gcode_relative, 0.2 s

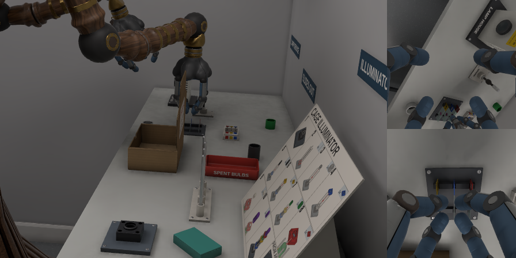R 632 -37 76, 0 0 -100, 25 -97 0, 20, tips 0 -20 179, 20 0 178, 0 20 179, -19 0 179. L 544 231 189, 40 -1 -92, 59 77 25, 89, tips 0 55 179, 55 0 179, 0 -55 179, -55 0 179. Base. Camera -119 -1523 565, 43 84 -32, 90 -44 5

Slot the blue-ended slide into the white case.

T1 G91 G1 X-1.1 Y-7.7 Z-19.9 A0.0 B0.0 C0.0 S20.5
T2 G91 G1 X0.0 Y0.0 Z0.0 A0.0 B0.0 C0.0 S89.8
